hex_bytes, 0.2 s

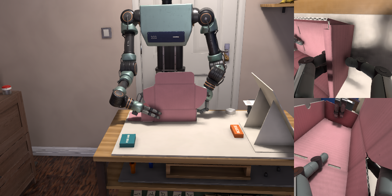R 38 554 1366, 91 41 -6, 10 -36 -93, 65, tips 0 -41 142, 12 41 142, -12 40 143. L 241 554 1405, -49 87 -5, 87 49 -6, 9, tips 0 13 128, 12 -10 134, -12 -16 129. Base. Camera 592, -1 32 95, 100 3 0

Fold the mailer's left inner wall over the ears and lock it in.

8008008008008008006F68008008008008008008008008008068288397007F1816FFF800800800800800800800800800800800800
